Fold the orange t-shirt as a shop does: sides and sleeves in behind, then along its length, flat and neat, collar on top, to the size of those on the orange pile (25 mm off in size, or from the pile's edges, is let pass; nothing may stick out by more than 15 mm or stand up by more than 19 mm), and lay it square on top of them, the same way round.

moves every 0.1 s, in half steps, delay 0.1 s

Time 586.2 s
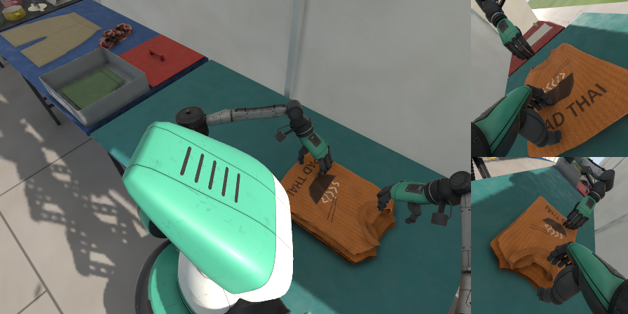C550 R605694352508599494425510565057t515511624i521583625m504583626r487584621l472586609e590652266 L556703403499600501424499566058t514489624i521416625m504416626r488417622l473414609e457663419

L480470513
L475472517
L471476520
L468478524
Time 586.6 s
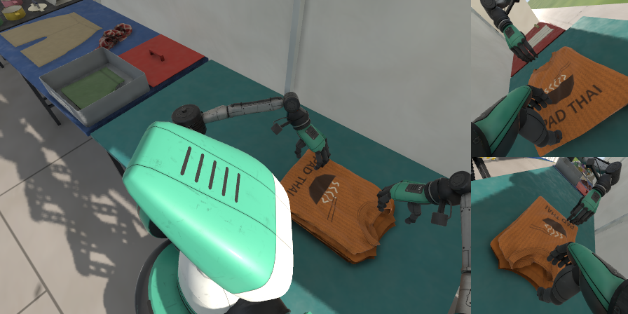C550 R605694353508599493425510565057t515511624i521583625m504583626r487584621l472586609e590652267 L553697406499600501424499565058t515489624i521417625m504417625r488417622l473414609e455661419

L468482524
L469486522
L471490520
L475492517
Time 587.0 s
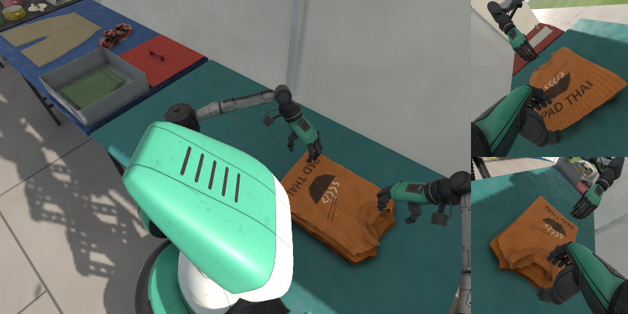C550 R605694353508599493425510565057t515511624i521583625m504583626r487584621l472586609e590652266 L547693411500600501424499565058t515489624i521417625m504417625r488417622l473414609e449660419

hold
hold
hold
hold
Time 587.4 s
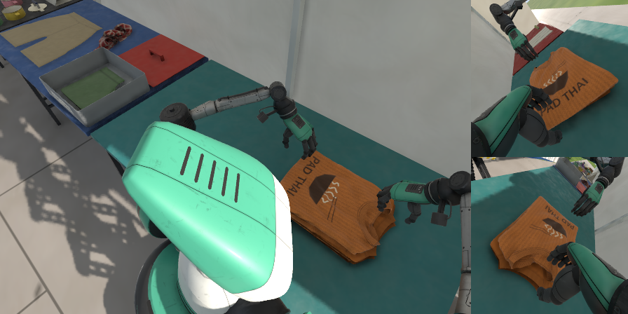C550 R605694353508599493425510565057t515511624i521583625m504583626r487584621l472586609e590652266 L544692413499600501424499566058t515489624i521417625m504417625r488417622l473414609e447660419

R488498502t500502500i500499500m500499500r500499500l500499500 L504500501t500499500i500501500m500501500r500501500
R475494505t500507500i500493500m500493500r500493500l500493500 L508498499t500494500i500507500m500507500r500507500l500506500
R465494507t500512500i500488500m500489500r500488500l500488500 L512498500t500488500i500512500m500512500r500512500l500511500
R461492507502500502500i500495499m500497499r500494500l500494500 L514500500t500496500i500502500m500501500r500505500l500506500e514494502
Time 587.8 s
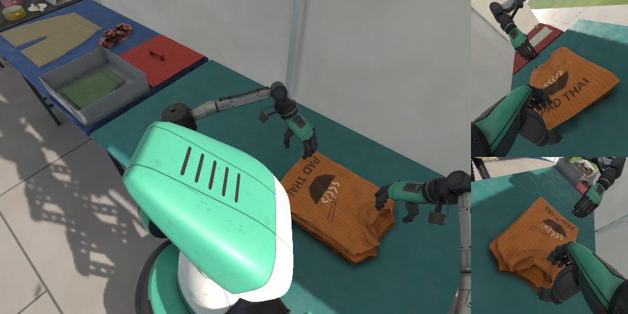C550 R603694353508599493425510565053t515513624i521582625m504581626r487582621l472584609e590652266 L544692413499600501424499566055t515488625i521418625m504418625r488418622l473416609e448660419

R456494508t500499500i500499500m500499500r500499500l500500499 L516500500t501482497i500508499m500504499r500505500l500505500
R454494510t500501500i500497500m500497500r500497500l500498500 L516500500t500499500i500504500m500503500r500503500l500501500
R452494511t500509499i500494500m500496500 L518500501t500498500i500505500m500505500l500503500
R448494513502500502500t502528493i499485497m500492498e500494498 L518502501t499504501m500504500
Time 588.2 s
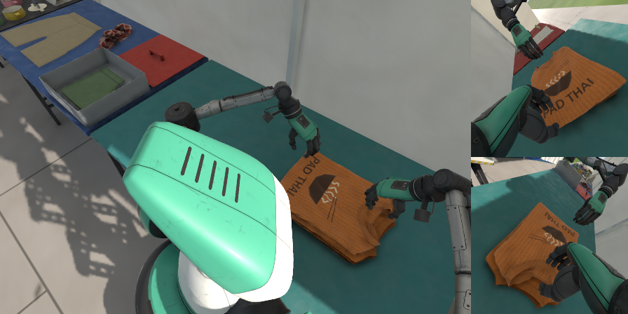C550 R595693355507600494425509566041t515519624i521575625m504575625r487575622l472577609e590652265 L548692413499600501424499566032t516474623i521428625m504425625r488427622l473424610e451659419

R443496514t500501500i500499500m500498500e500494500 L518502501498500498500t501486497i500506498
R441496514502498502500e498496498 L518502501t499500500i499500500m500501500
R440498514502498502500 L518502502t500502500i500499500
R437498515 L518504502
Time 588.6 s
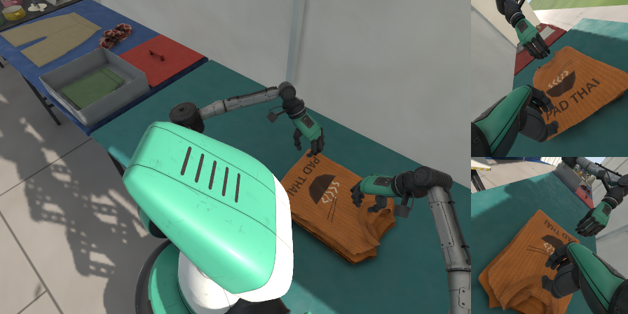C550 R584692357506600495425508565026t516529623i521569625m504570625r487571622l472574609e590651265 L551693413500600500424500566024t516470623i521432624m504429625r488429622l473426610e454660419

R435500517501500504500 L518504502
R435498519 L518504502
R434500521502500502500 L518504502
R432500521504500503500e498496516 L516508502
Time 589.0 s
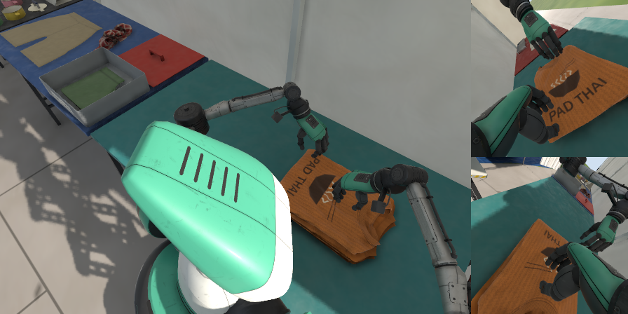C550 R571691361504600496424506565033t515523624i521571625m504571625r487571622l472574609e590652267 L555694414500600500425500566033t515477624i521429625m504429625r488429622l473426610e458660419

R430502521e497494520 L516512502
R430504521502500502500e495496523 L516514504
R430506523502500502500e494500527 L517516506
R430508525504500503500e492500527 L515518506
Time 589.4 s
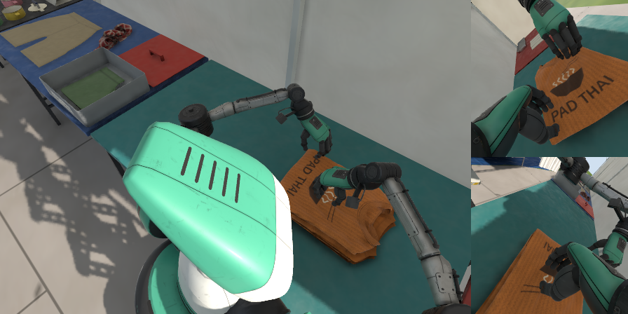C550 R557692365503600497424504565033t515523624i521571625m504571625r487571622l472574609e589651271 L559696414500600500424500566033t515477624i521429625m504429625r488429622l473426610e461661419

R432514523 L510522503
R436512521502500502500 L510518501
R441516518502500502500 L504520501
R447514519 L502518500
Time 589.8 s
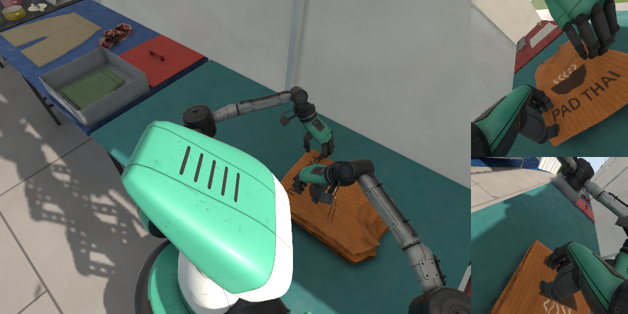C550 R543694369502600498424503565033t515523624i521571625m504571625r487571622l472574609e587651277 L561700415500600500424500566033t515477624i521429625m504429625r488429622l473426610e464662418

R453516518502500502500 L500516500
R457516516502500502500 L500516500
R462524515 L500514500
R466530513502500500500e491504521 L500514500
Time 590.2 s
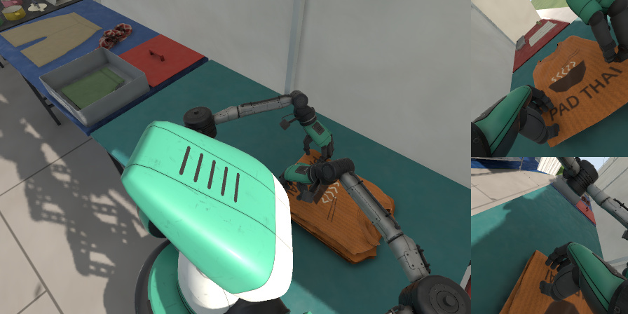C550 R533698373500600499424501565033t515523624i521571625m504571625r487571622l472574609e585653283 L562704415500600500425500566033t515477624i521429625m504429625r488429622l473426610e464664418

R475536509 L500514500
R485536504 L498514500
R494534501 L500512500
R500532500 L500510500
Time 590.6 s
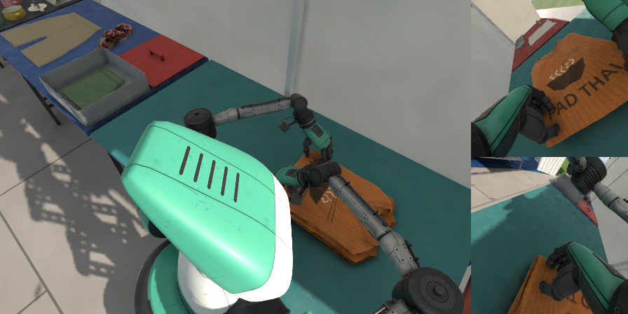C550 R528704375500600500424500565033t515523624i521571625m504571625r487571622l472574609e584655286 L562707415500600500424500566033t515477624i521429625m504429625r488429622l473426610e464665418

R502520500
hold
hold
hold
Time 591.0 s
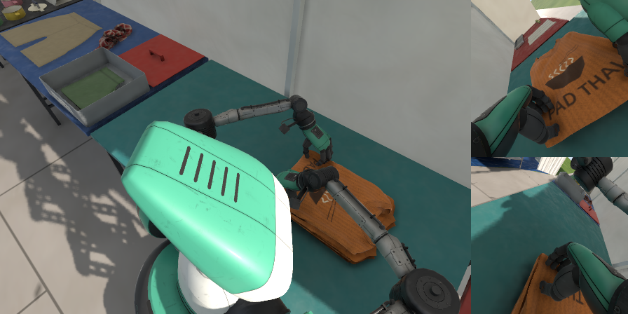C550 R527709375500600500424500565033t515523624i521571625m504571625r487571622l472574609e584657286 L562708415500600500424500566033t515477624i521429625m504429625r488429622l473426610e464665418

hold
L500502500t500501501
R500502498 L500504500
R500506498 L500506498
R500506500 L500508498
R500506500 L500508500
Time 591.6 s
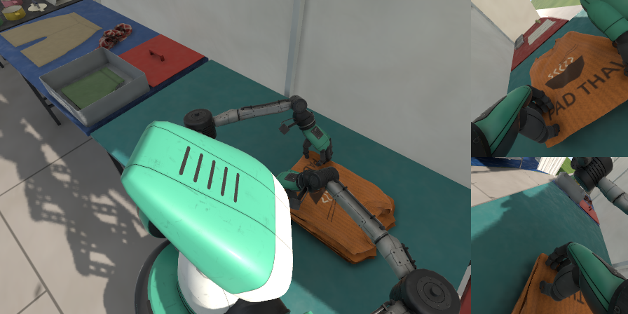C550 R528709375500600500424500565033t515523624i521571625m504571625r487571622l472574609e584657286 L562709415500600500424500565033t515477625i521429625m504429625r488429622l473426610e464665418

R500506500 L500508500t499501500
Rr501500500 L500506500
R500504500t500500501 Lt499501500i500499501
R500504500 L500504500
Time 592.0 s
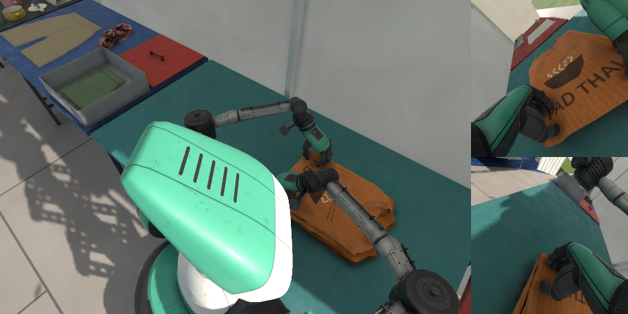C550 R527710375500600500424500565033t515523624i521571625m504571625r487571622l472574609e584658286 L562710415500600500424500566033t515477625i521430625m504429625r488429622l473426610e464666418

R500506500 L500506502
Rm500501500 Lr500499500
Ri500500501r499500500 L500506500m500500501
R500506500
L500508500i500498500
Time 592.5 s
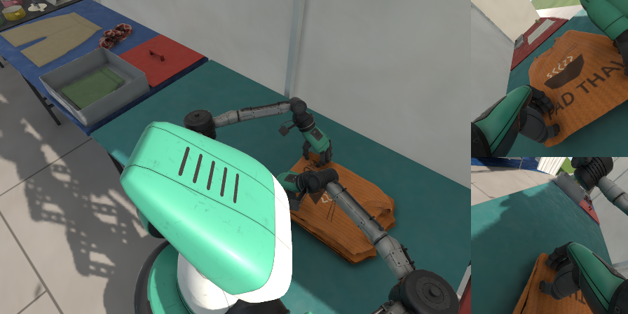C550 R527710375500600500424500565032t515523625i521571626m504571625r488571621l472574609e584658286 L562710415501600500424501565033t515477625i521430626m504429625r488428622l473426610e464666418

hold
R500508500t500499499i500501500 Lt499501499
Li500497500
R502506500
Ri500502500 L500508502m501499500
R502506500r501501500 Li500497501
Lt500502501l500499500
R500508500 Lt500497500i500500501m500502500r500506500l500505500
Rt500500501 Lt501493499i500503499m500503499l500507500
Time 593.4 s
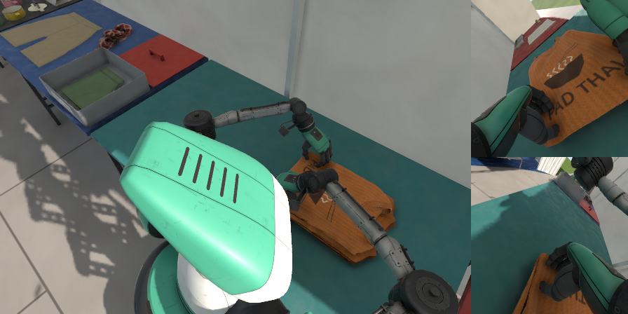C550 R527710375500600500424500565033t515523624i521570625m504571625r488572621l472574609e584658286 L562710415501600500424501565033t515478624i521430625m505429625r488428622l473426610e463666418

Ri500502500 Lt501491498i500504499m500504499r500506500
L500510502t500494499i500503499l500504500
Rr499500501 Lt500498500i500501500m500501500
L498508502t499501501r500501500
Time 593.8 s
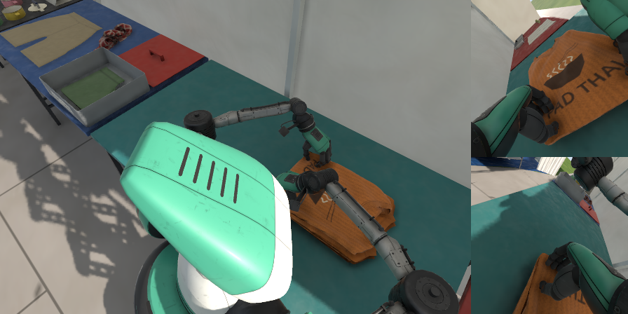C550 R527710375500600500424500565033t515523625i521571625m504571625r488572621l472574609e584658286 L562711415501600500424501566025t516472623i521432625m504432624r488435622l472433610e464666418

R502506500 Lt500501501i500500501r500501500
Rt500499500m500501501 Lt500501501l500501500
R502508500 Lr500502500l500502500
Ri501502501r500500499 Lm500501501
Li500501500m500502501r500502500
Lr500502500l500501500
Ll500501500
Lr500502500
Rt500498500 Li500501500m500502500l500501500
Ri500501500
Rt500497500i500502500m499501500r500501500
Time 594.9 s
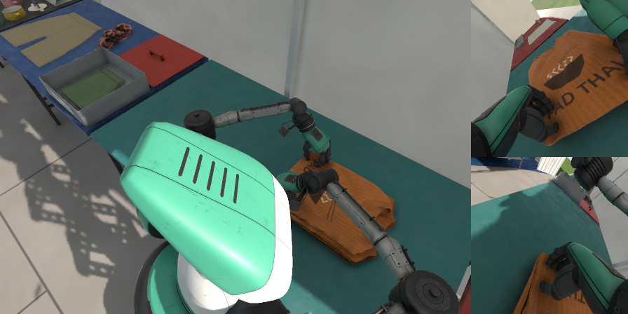C550 R527710375500600500424500565033t515523624i521571626m504571626r487572621l472574609e584658286 L562710415501600500424501566025t516473624i521432625m504434626r488439622l472437610e463666418

R500496500t500491501i500509500m499508500r500506500l500506500 L497506504t499502500i500499500m500498500r500497500l500497500
R500482500t500484500i500516499m499515499r500512500l500510500 L497498504t499509500i500492500m499491500r500488501l500488501
R500468502t500482500i500517499m500516499l501508500 L498492502t499514500i500486500m500485500r500486500l499483501
R500460502t500486499m500510499l500506500 L500484502502500502500t500515500i500486500m500485500r500482500l500484500
R502460498t500498500i499500500m501500500 L500476500t500511500i500488500m500487500r500487499l501488499
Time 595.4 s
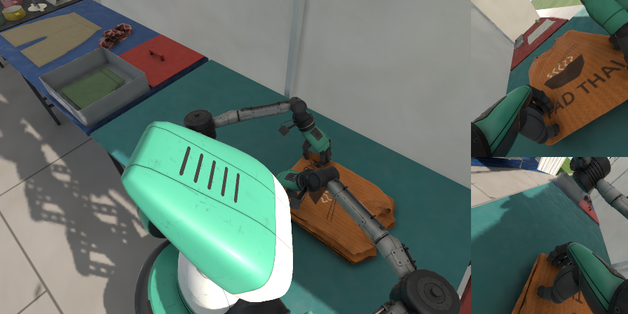C550 R528707375500600500424500565059t515510625i521585625m503584625r487582621l472582609e584657286 L561710415500600500424500566038t515480624i521426625m504427625r488429622l472426611e463666418

R509466495498500500500t500504500i500495501m501496501 L500470498t500505500m500493500
R517468492t500506500 L500470498t500501500i500499500m500499500
R528470488498500498500 L502470500
R541470481t500502500 L504468501i500502500
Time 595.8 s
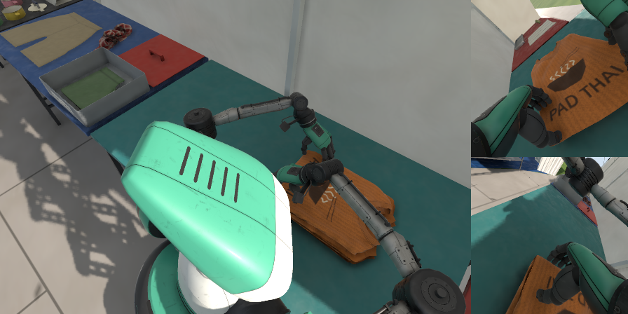C550 R529700374500600499424501565060t515509624i521584625m504584625r487583621l472585609e584654285 L561704415500600500425499566060t515490624i521415625m504415625r488417622l473415610e464664418

R554472475498500498500e513484467 L504468499
R565476471 L506468497
R571478470498500498500 L508468497
R571486468496500497500 L510468497
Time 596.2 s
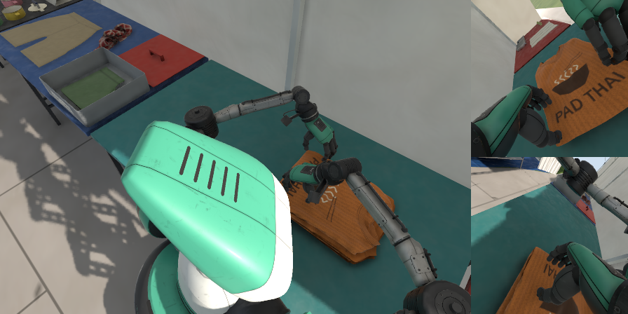C550 R540694370502600499424502565058t515510624i521583626m504583626r487584621l472585609e587651278 L562698415500600500425499566058t515489624i521417625m504417626r488416622l473414610e465662418

R569492469 L510468497
R566496473 L510470499
R564498475498500498500e506498469 L512472498
R566500475e506494473 L512476498
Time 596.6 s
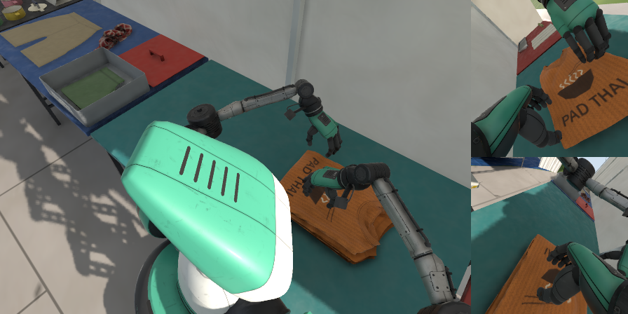C550 R554692364503600498424504565058t515510624i521583626m504583626r487584621l472585609e589652270 L565692415500600500425499566058t515489624i521417625m504417626r488416622l473414610e468660418

R566500477496500497500 L510478497
R568500479 L510482499
R565498483498500498500 L510482499
R565502483498500498500 L506488499
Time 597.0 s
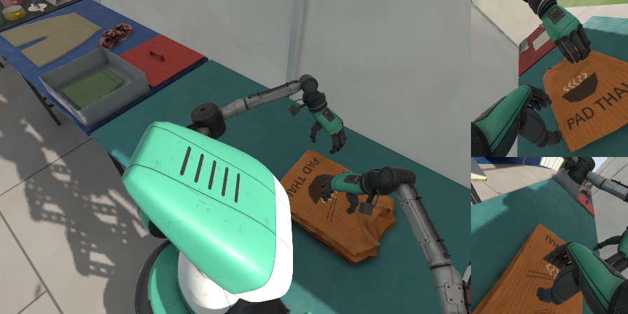C550 R567692359504600496424506565058t515510624i521583626m504583626r487584621l472585609e590652265 L567687414499600500425499566058t515489624i521417625m504417626r488416622l473414610e472659417

R565502483
R565502485498502498500
R562502488498500498500
R560502488496500497500
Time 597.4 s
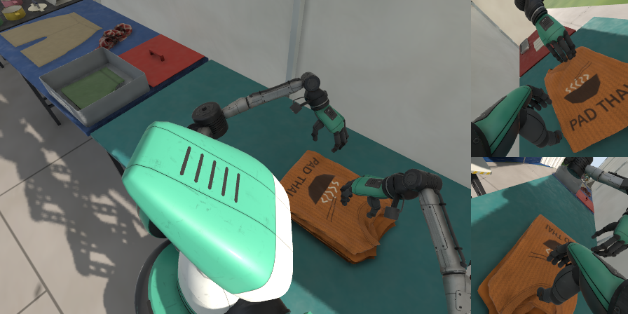C550 R581693356505600495425507565058t515510624i521583626m504583626r487584621l472585609e590653263 L568686414499600500425499566058t515489624i521417625m504417626r488416622l473414610e473658417

R558502490
R554504491498500498500e499492506
R552504491
R547504492499500496500
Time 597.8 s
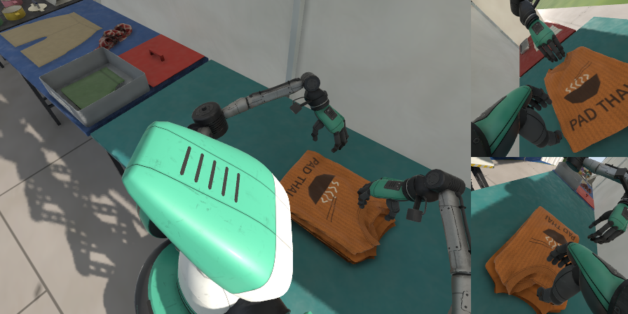C550 R593693354506600494425509565058t515510624i521583626m504583626r487584621l472585609e590653264 L568686414499600500425499566058t515489624i521417625m504417626r488416622l473414610e473658417

R543504494
R539504495
R535502495
R525502495
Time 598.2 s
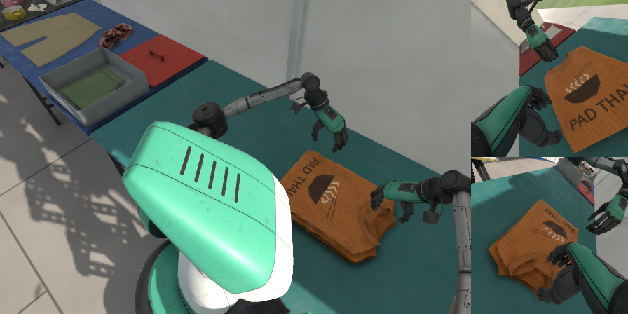C550 R602694353508599493425510565058t515510624i521583626m504583626r487584621l472585609e590652266 L568686414499600500425499566058t515489624i521417625m504417626r488416622l473414610e473658417

hold
hold
hold
R486496496
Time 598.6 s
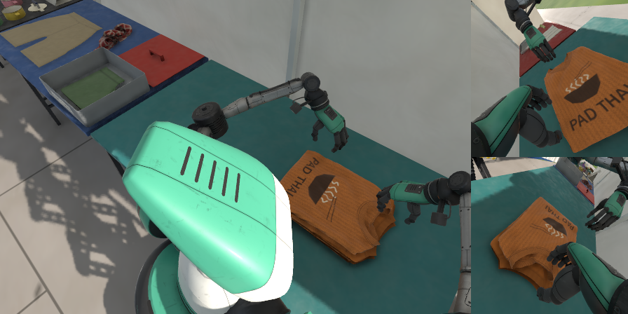C550 R605695353508599493425511565058t515510624i521583626m504583626r487584621l472585609e590653267 L568686414499600500425499566058t515489624i521417625m504417626r488416622l473414610e473658417

R473494490
R462492485
R456492484
R450490481
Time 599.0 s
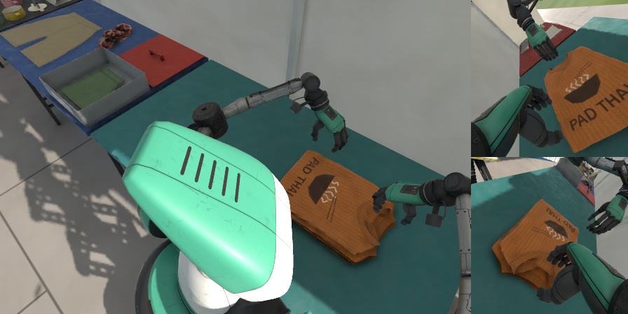C550 R601694351508599493425511565058t515510624i521583626m504583626r487584621l472585609e590653263 L568686414499600500425499566058t515489624i521417625m504417626r488416622l473414610e473658417

R446490480502500502500e502494460
R443490478
R441490478
R439488477500500502500
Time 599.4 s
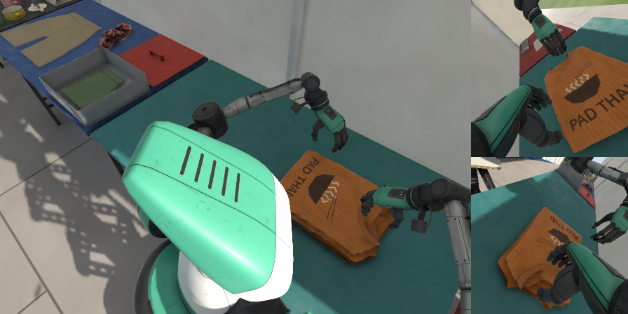C550 R590692347508600494425510565057t515510624i521583626m504583626r487584621l472585609e591652256 L568686414499600500425499566058t515489624i521417625m504417626r488416622l473414610e473658417

R439488477502500502500
R441488478
R443490478e498494473
R448490481500500502500e497492475
